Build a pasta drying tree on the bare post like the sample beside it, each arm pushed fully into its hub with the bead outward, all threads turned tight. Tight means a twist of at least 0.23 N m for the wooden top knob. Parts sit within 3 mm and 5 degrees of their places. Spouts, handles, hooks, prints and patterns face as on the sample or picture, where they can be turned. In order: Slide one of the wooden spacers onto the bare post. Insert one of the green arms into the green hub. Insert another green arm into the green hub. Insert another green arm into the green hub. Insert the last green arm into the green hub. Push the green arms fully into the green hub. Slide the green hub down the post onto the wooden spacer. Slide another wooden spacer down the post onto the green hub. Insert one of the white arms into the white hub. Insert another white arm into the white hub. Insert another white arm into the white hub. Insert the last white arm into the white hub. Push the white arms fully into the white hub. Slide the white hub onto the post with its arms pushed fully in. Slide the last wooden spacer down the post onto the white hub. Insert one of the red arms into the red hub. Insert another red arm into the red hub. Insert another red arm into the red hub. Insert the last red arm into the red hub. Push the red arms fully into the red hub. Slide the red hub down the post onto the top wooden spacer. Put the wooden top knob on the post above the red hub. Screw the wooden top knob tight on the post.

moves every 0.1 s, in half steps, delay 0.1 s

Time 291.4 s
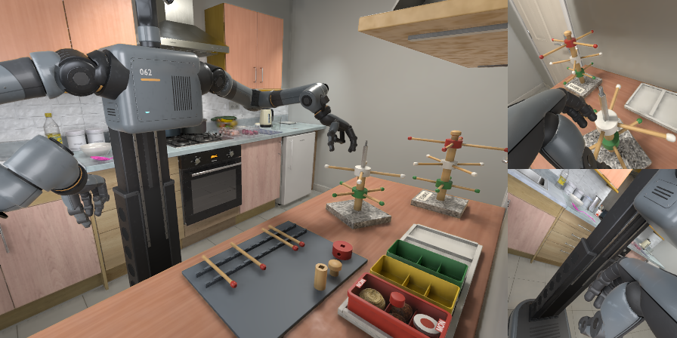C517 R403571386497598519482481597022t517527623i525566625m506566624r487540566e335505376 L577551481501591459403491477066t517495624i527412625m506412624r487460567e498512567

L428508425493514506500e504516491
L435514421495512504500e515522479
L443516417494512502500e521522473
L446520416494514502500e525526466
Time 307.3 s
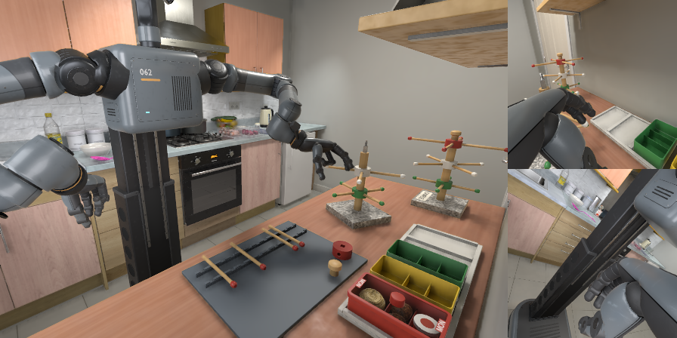C517 R403571386497598519482481597022t517527623i525566625m506566624r487540566e335505376 L564563438538580453409521463084t517504624i528403625m506403625r487460567e530496530

L494586437507512510500e518524424
L498590442508514512500e508536433
L504592449508514514500
L508594454509516516500
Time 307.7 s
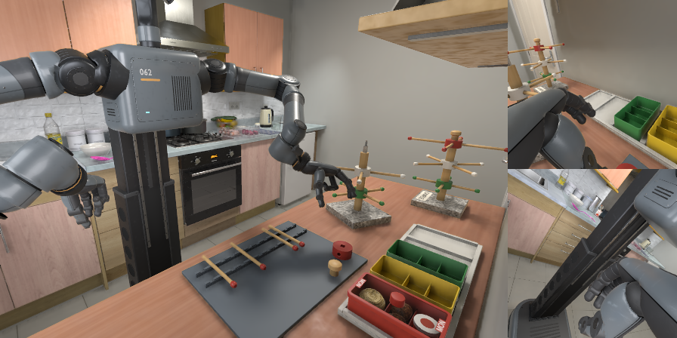C517 R403571386497598519482481597022t517527623i525566625m506566624r487540566e335505376 L563582425527585454405516473084t517504624i528403625m506403625r487460567e532503515

L510590464510518520500
L511578472511518522500
L508552483507514519500
L502528493504510513500
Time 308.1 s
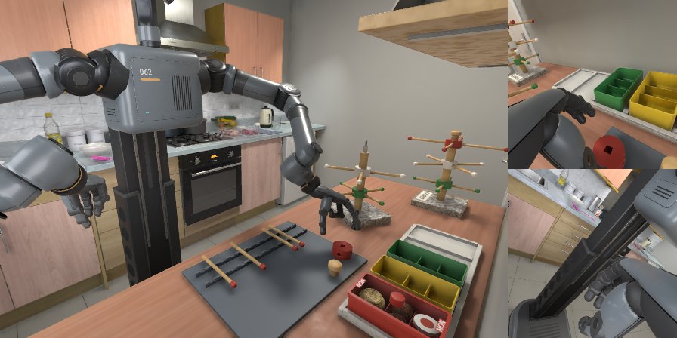C517 R403571386497598519482481597022t517527623i525566625m506566624r487540566e335505376 L564599418511590458401505484084t517504624i528403625m506403625r487460567e531508508

L500510500
L501502502501502502500
hold
L500500500
